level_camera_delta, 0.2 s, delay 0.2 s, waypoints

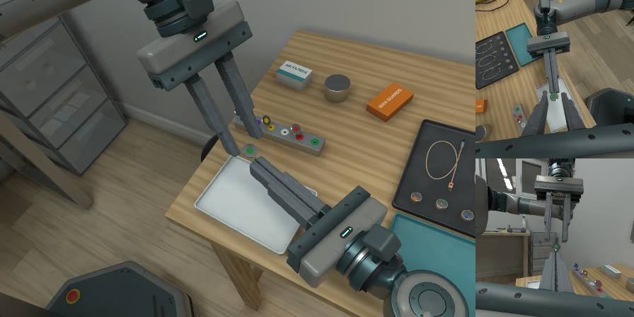R -30 424 281, -64 0 77, 76 8 64, 2. L -52 379 307, 27 91 -33, -76 -1 -65, 31. Camera 572, -12 81 58, 99 15 0

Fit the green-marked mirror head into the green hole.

R500500500506500493499 L503513495
